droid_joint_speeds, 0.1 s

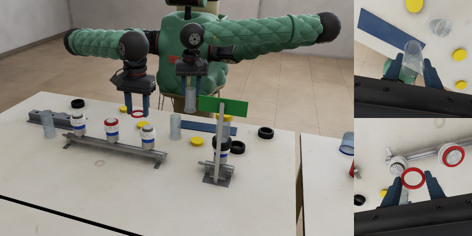R joints 103 11 -86 68 -81 100 -121, 891 98 168, -1 0 -100, 0 -100 0, 46. L joints 125 49 -110 116 113 -87 83, 661 204 154, 0 0 -100, 34 -94 0, 40. Torso joints 417. Base. Camera 1670 495 612, -83 -28 -48, -33 95 1

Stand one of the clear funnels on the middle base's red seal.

[0.01, -0.20, 0.00, -0.25, -0.01, 0.01, -0.04, 0.69, 0.00, 0.00, 0.00, 0.00, 0.00, 0.00, 0.00, 0.74, 0.000, 0.000, 0.000, 0.00]
